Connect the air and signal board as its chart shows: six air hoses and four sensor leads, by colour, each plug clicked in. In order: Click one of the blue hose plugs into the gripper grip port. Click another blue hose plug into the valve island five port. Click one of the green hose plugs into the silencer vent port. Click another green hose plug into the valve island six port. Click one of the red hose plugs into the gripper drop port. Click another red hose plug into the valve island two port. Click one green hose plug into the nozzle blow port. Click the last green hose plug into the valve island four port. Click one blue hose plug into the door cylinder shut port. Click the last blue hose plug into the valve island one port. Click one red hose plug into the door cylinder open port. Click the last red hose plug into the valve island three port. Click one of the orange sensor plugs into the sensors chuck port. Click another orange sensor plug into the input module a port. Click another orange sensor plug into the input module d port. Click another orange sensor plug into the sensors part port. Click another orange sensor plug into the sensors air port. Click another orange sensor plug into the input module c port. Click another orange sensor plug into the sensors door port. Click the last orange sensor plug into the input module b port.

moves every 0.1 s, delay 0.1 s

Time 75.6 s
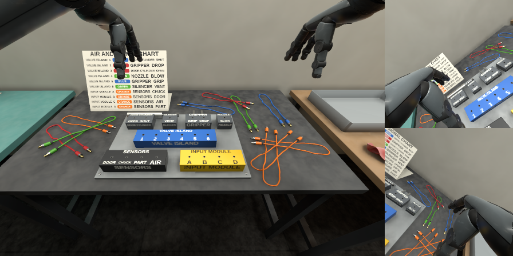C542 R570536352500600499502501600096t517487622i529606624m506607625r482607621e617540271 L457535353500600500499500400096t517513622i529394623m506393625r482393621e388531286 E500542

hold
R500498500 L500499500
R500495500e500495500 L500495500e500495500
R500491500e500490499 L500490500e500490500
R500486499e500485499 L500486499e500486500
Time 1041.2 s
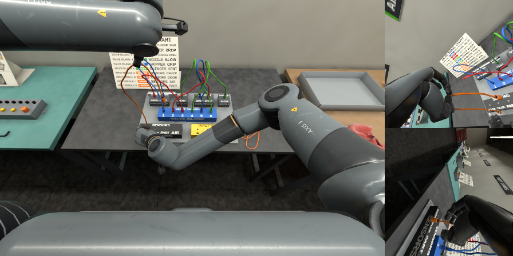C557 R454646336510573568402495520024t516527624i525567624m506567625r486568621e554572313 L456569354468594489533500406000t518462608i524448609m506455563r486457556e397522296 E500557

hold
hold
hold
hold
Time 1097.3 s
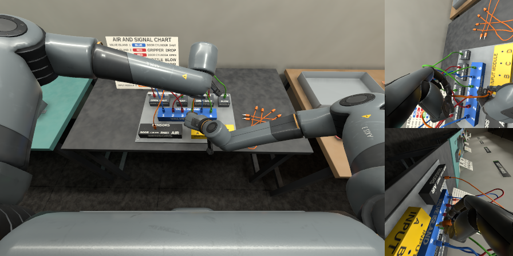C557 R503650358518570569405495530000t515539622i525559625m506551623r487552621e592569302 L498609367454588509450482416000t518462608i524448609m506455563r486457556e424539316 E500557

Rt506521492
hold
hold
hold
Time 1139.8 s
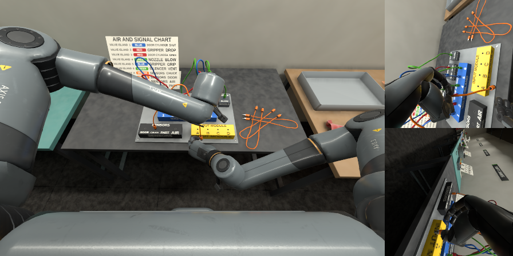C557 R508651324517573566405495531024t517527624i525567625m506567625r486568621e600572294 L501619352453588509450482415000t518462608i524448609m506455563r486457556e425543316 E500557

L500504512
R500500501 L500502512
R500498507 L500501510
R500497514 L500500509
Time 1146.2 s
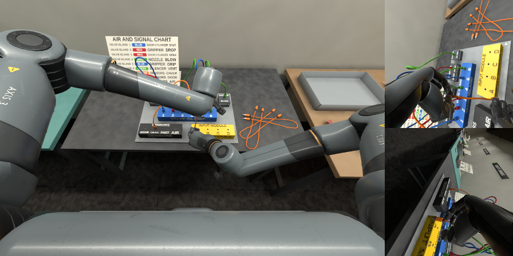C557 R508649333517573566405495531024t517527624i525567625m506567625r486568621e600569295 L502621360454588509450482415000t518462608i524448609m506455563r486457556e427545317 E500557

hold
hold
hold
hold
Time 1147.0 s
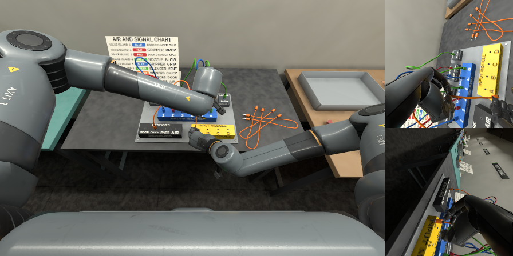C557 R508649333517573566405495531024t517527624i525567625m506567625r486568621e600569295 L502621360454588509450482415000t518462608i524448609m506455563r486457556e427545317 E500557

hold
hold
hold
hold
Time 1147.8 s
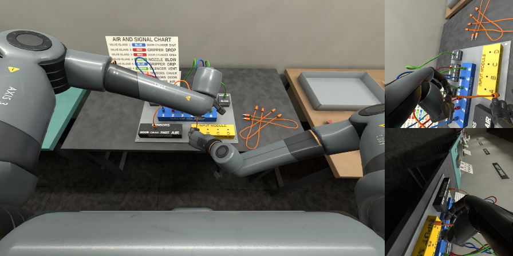C557 R508649333517573566405495531024t517527624i525567625m506567625r486568621e600569295 L502621360454588509450482415000t518462608i524448609m506455563r486457556e427545317 E500557

hold
hold
hold
hold
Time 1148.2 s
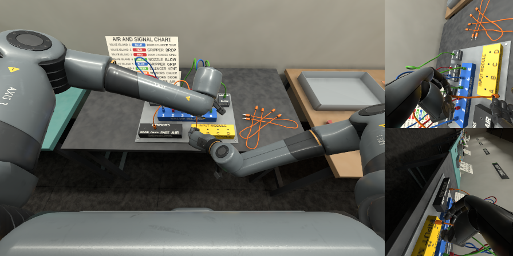C557 R508649333517573566405495531024t517527624i525567625m506567625r486568621e600569295 L502621360454588509450482415000t518462608i524448609m506455563r486457556e427545317 E500557

hold
hold
hold
R500500501
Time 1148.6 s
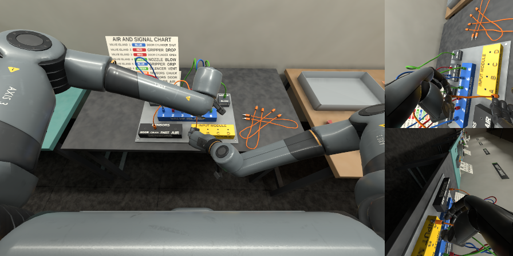C557 R508649333517573566405495531024t517527624i525567625m506567625r486568621e600569295 L502621360454588509450482415000t518462608i524448609m506455563r486457556e427545317 E500557

R496504505498500500500e494498506
R491508510495500500500
R488510513494500499500
R488509512494500499500
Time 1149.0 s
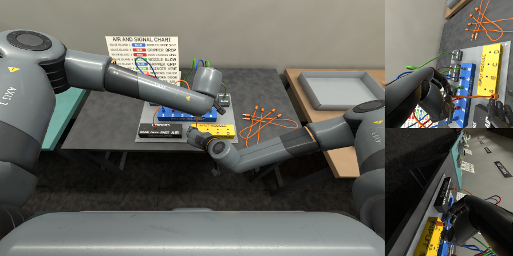C557 R505651336518576563405496531024t517527624i525567625m506567625r486568621e598569298 L502621360453588509450482415000t518462608i524448609m506455563r486457556e427545317 E500557

R491507510495500500500
R494505507497500500500
R497503503
R499501501
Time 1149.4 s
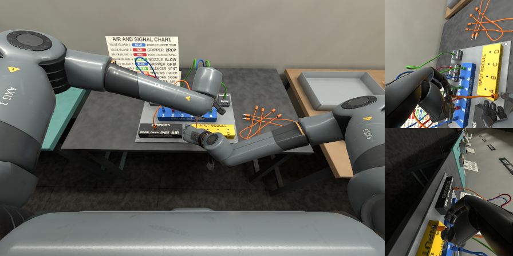C557 R502655340518580558405499531024t517527624i525567625m506567625r486568621e593569301 L502621360454588509450482415000t518462608i524448609m506455563r486457556e427545317 E500557

hold
hold
R501504503499500501500
R502508506498500501500
R503509508498500501500
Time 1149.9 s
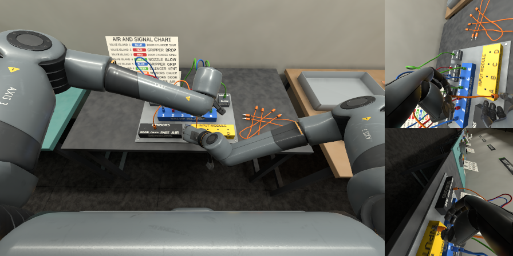C557 R502655341518580557405499531024t517527624i525567625m506567625r486568621e593570301 L502621360454588509450482415000t518462608i524448609m506455563r486457556e427545317 E500557

R502508507498500501500
R502507506
R501506504499500500500
hold
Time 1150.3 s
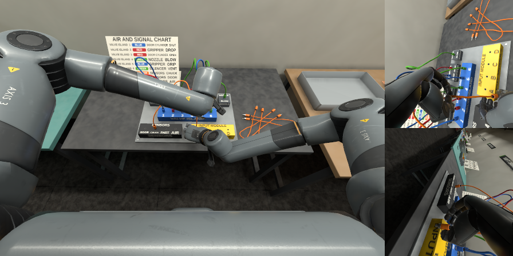C557 R503659344517582555405499531024t517527624i525567625m506567625r486568621e593571300 L502621359454588509450482416000t518462608i524448609m506455563r486457556e427545317 E500557

R500501501
hold
hold
Rt500503500i500497500m500497500r500497500
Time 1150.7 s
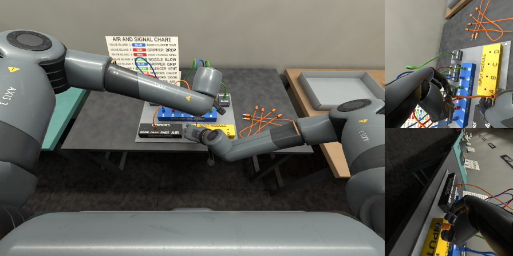C557 R503660344517582555405499531024t517527624i525567625m506567625r486568621e593572300 L502621360454588509450482415000t518462608i524448609m506455563r486457556e427545317 E500557

Rt500505500i499495500m500494500r500495500
Ri499495500r500495500
Rt500504500i499494500m500494500r500494500
Rt500504500i499494500m500494500r500494500
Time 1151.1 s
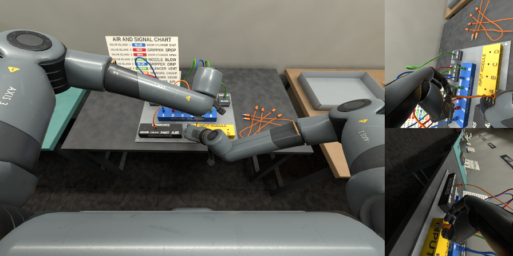C557 R503660344517582555405499531015t517531624i525563625m506562625r486563621e593572300 L502621360454588509450482415000t518462608i524448609m506455563r486457556e427545317 E500557

Rt500504500i499494500m500494500r500494500
Rt500499500i499494500m500499500r501494500
Rt500499500i499494500m500500499r501494500
Rt501508498i500496498m500496498r501494500
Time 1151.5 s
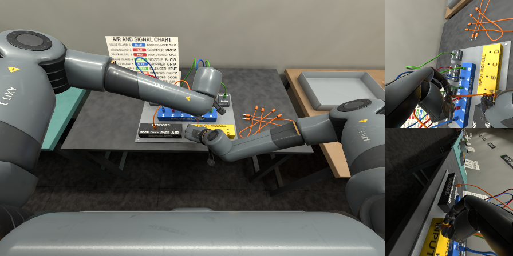C557 R503660344517582555405499531009t517532624i524556625m506559626r487556621e593572300 L502621360454588509450482415000t518462608i524448609m506455563r486457556e427545317 E500557

Rt502524492i499489495m500491497
Rt504536484i499484491m500488495
Rt503528488i499488494
Rt502524490m500486493r500499500
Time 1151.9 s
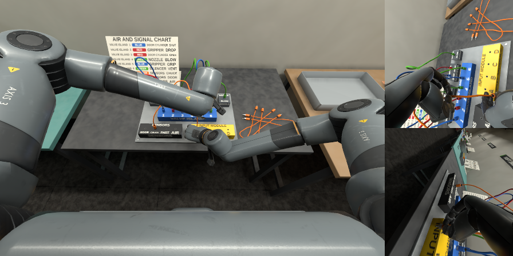C557 R503660344517582555405499531001t517538623i524552624m506560626r487551621e593572301 L502621360454588509450482415000t518462608i524448609m506455563r486457556e427545317 E500557

Rt502523490i499487494m500484492
Rt503526488i499485493m500483492
Rt503530485i499483492m500482491
Rt504531484i499483491m500481490
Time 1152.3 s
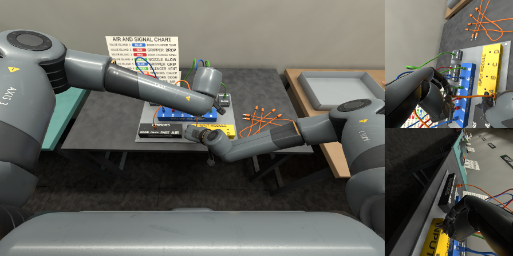C557 R503660344517582555405499531000t518539622i524551624m506560626r487550621e593572301 L502621360454588509450482415000t518462608i524448609m506455563r486457556e427545317 E500557

Rt504532484i499482491m500480490r500498500
hold
hold
R501500501t504533482i498481490m500482491
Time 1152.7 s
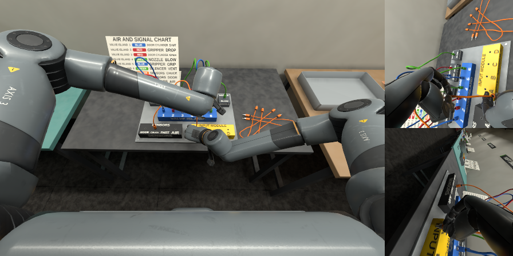C557 R503660344517582555405499531000t518540622i524552624m506560627r487548621e593572301 L502621360454588509450482415000t518462608i524448609m506455563r486457556e427545317 E500557

hold
hold
hold
hold
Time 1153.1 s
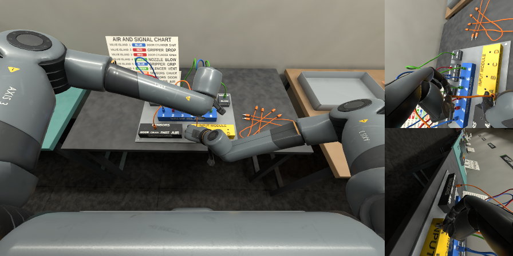C557 R503660344517582555405499531000t518540622i524552624m506560627r487548621e593572301 L502621360454588509450482415000t518462608i524448609m506455563r486457556e427545317 E500557

hold
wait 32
Rt504532483m500482491
Rt502521490i499490495m500489494r500505500
Rt500502499i500504500m500500498r499513500
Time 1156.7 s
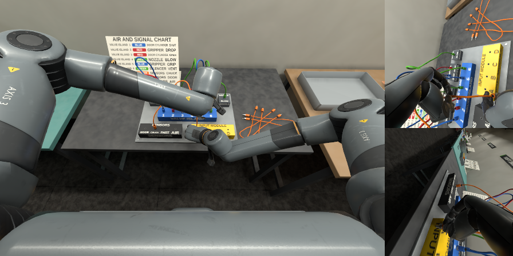C557 R503660344517582555405499531000t518540622i524552624m506560627r487548621e593572301 L502621360454588509450482415000t518462608i524448609m506455563r486457556e427545317 E500557

Rt499488501i501514501m500507499r499516500
Rt499486502i501515501m500506499r499513500
Rt499485502i501514501m500504498
Rt499494501i500504500m500501498
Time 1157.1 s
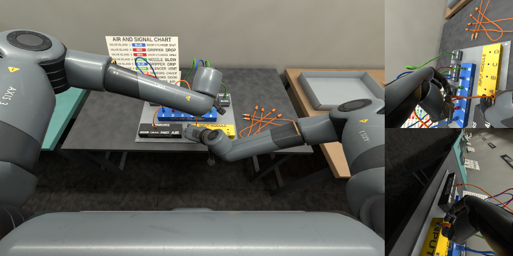C557 R503660344517582555405499531019t517530623i525565625m506566626r486564621e593572300 L502621360454588509450482415000t518462608i524448609m506455563r486457556e427545317 E500557

Rt500499500m500499499r500501500
hold
Rt500502500i500499500
Rt500501500
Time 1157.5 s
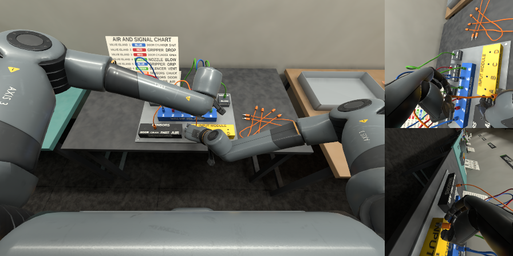C557 R503660344517582555405499531023t517527624i525567625m506566625r486566621e593572300 L502621360454588509450482415000t518462608i524448609m506455563r486457556e427545317 E500557

R500500501
R500500502
hold
hold
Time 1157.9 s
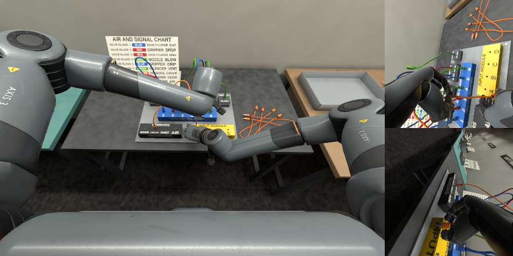C557 R503660345517582555405499531022t517527624i525566625m506566625r486566621e593572300 L502621360454588509450482415000t518462608i524448609m506455563r486457556e427545317 E500557

Rt500501500m500499500r500498500
Rt500506500i500495500m500495500r501494500
Rm500495500
Rt500506500i500495500m500495500r501494500
Rt500505500i499495500m500495500r501494499
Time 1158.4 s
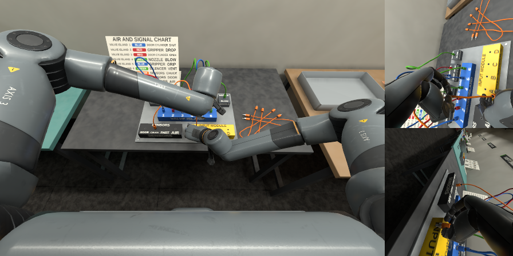C557 R503660345517582555405499531013t517532624i525562625m506562625r486561621e593572300 L502621360454588509450482415000t518462608i524448609m506455563r486457556e427545317 E500557

Rt500505500i500495500m500494500r501494500
Rt500500499i499494500m500500499r501494500
Ri499494500r500495500
Rt500505499i500499500m500497499
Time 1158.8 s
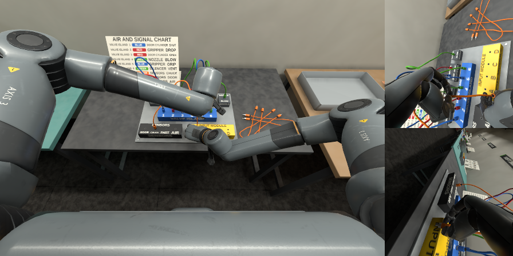C557 R503660345517582555405499531009t517533624i524557625m506560625r487554621e593572301 L502621360454588509450482415000t518462608i524448609m506455563r486457556e427545317 E500557

Rt502520494i499493497m500492498
Rt503531488i499487493m500489496
Rt503530487i499486493m500489495
Rt503528488m500487494
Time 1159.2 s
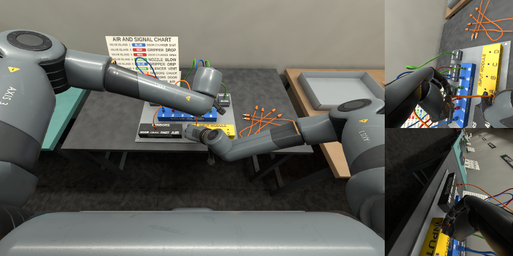C557 R503660345517582555405499531004t517537623i524554624m506560626r487551621e593572301 L502621360454588509450482415000t518462608i524448609m506455563r486457556e427545317 E500557

R501500501i499489495
Rt504527488i499488495m500487495
Rt504529486i499486494m500487494
R500500501t505532483i499484492m500485493
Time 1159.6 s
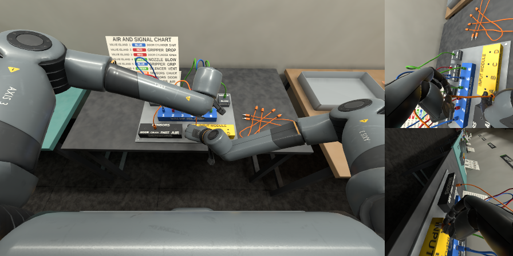C557 R503660345517582555405499531003t516538623i524554624m506561626r487551621e593572301 L502621360454588509450482415000t518462608i524448609m506455563r486457556e427545317 E500557

Rt506535481i499482491m500484492
Rt506535481m500483492
hold
Ri498481491r500499500
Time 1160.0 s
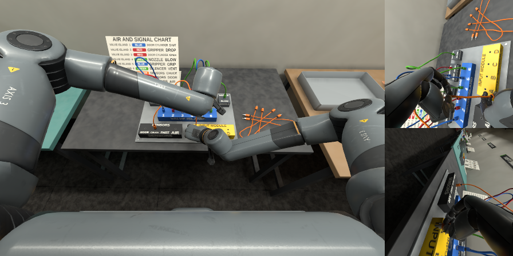C557 R503660345517582555405499531002t516540623i524554624m506562626r487552621e593572301 L502621360454588509450482415000t518462608i524448609m506455563r486457556e427545317 E500557

hold
hold
hold
hold
hold
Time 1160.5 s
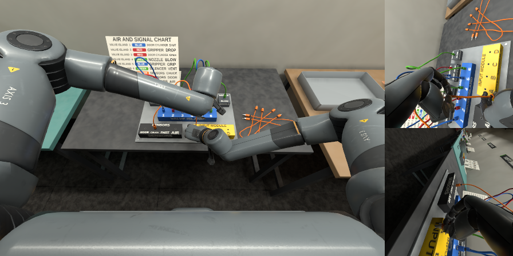C557 R503660345517582555405499531002t516540623i524554624m506562626r487552621e593572301 L502621360454588509450482415000t518462608i524448609m506455563r486457556e427545317 E500557

hold
hold
hold
hold
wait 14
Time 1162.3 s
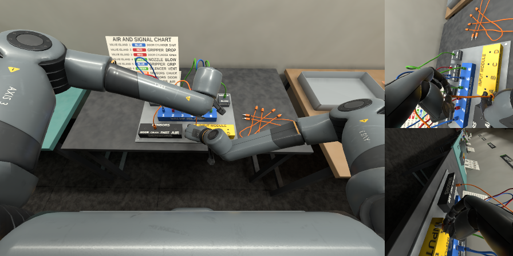C557 R503660345517582555405499531002t516540623i524554624m506562627r487552621e593572301 L502621360454588509450482415000t518462608i524448609m506455563r486457556e427545317 E500557

hold
hold
hold
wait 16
Rm500484493
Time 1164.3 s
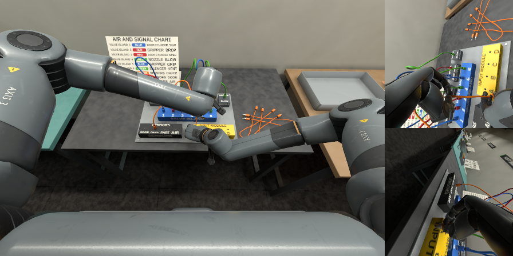C557 R503660345517582555405499531002t516540623i524554624m506562627r487552622e593572301 L502621360454588509450482415000t518462608i524448609m506455563r486457556e427545317 E500557

Rt505529486i499485493m500486494r500501500
Rt502510495i500497497m500494496r499507500
Rt501492500i501509500m500503498r499510499
Rt501488501i501512501m500504498r499514500
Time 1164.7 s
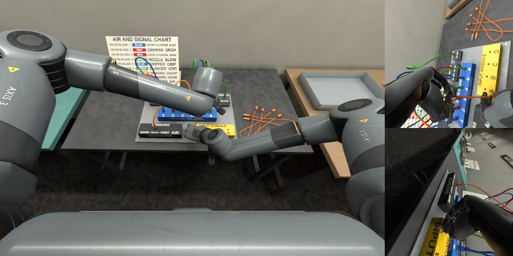C557 R503660345517582555405499531003t516539622i524555623m506563626r487555622e593572301 L502621360454588509450482415000t518462608i524448609m506455563r486457556e427545317 E500557

Rt501487501i501513501m500504498r499509500
Ri501507501
Rt500497500i500502500m500501500
Ri500499500
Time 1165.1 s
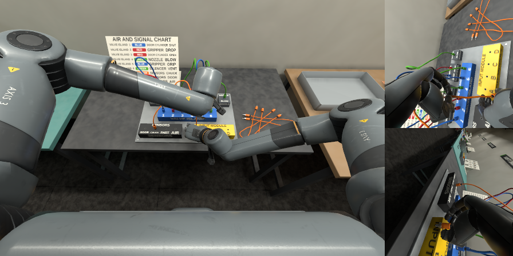C557 R503660345517582555405499531024t517526623i525567624m506567624r486566621e593572300 L502621360454588509450482415000t518462608i524448609m506455563r486457556e427545317 E500557

Rt500501500
Ri500499500m500499500
R500500500
R501501501
R501501502
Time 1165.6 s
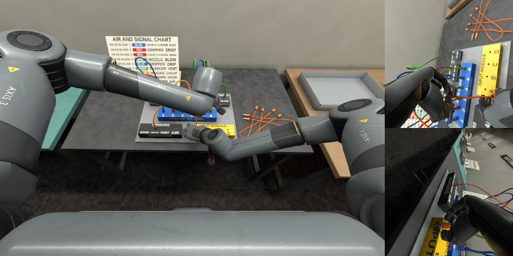C557 R503660345517582555405499531023t517527623i525566624m506566624r486566621e593572300 L502621360454588509450482415000t518462608i524448609m506455563r486457556e427545317 E500557

hold
hold
hold
Rm500499500r500498500
Rt500504500i500496500m500495500r501494500
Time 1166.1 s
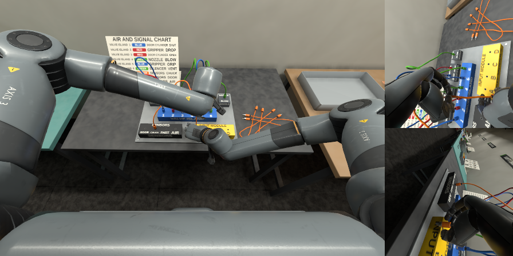C557 R503660346517582555405499531022t517527623i525566624m506566624r486566621e593572300 L502621360454588509450482415000t518462608i524448609m506455563r486457556e427545317 E500557

hold
Ri500496500m500495500r501494500
Rt499503500i500495500m500495500r501494500
Rt499503500m500495500r501494500
